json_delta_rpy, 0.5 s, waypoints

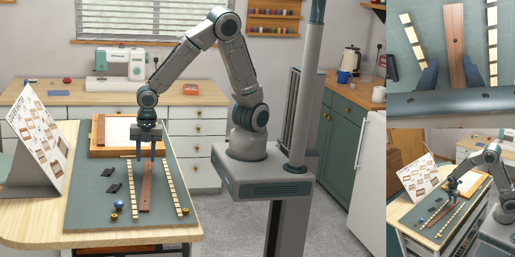R 460 73 65, 0 0 -100, -99 15 0, 37. Base. Camera 624 1550 708, -21 -92 -33, -98 20 6

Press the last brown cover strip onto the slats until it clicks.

{"arm": {"position": {"x": -5.4, "y": 11.9, "z": -9.9}, "rotation": {"roll": 0.1, "pitch": 0.1, "yaw": -0.3}}}
